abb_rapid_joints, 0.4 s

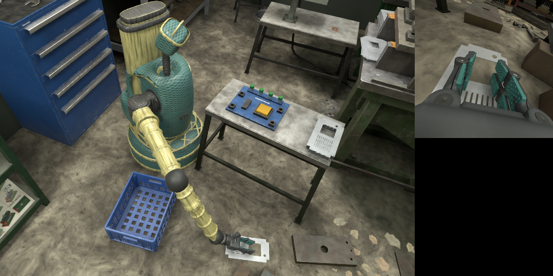R joints 89 16 20 68 112 -41 11, 971 -130 30, 70 61 -37, 66 -75 0, 41. Torso joints 20. Base. Camera 1190 -820 1762, -44 47 -76, 68 73 6
MoveAbsJ [89.2,16.3,20.2,68.5,112.0,-41.0,11.2], vmax, fine, tool0;
g_MoveTo 41.3;
Set_torso [20.1];
Set_base [0.0,0.0,0.0];

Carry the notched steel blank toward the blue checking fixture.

MoveAbsJ [89.1,16.2,20.2,68.4,112.0,-41.1,11.3], vmax, fine, tool0;
g_MoveTo 55.4;
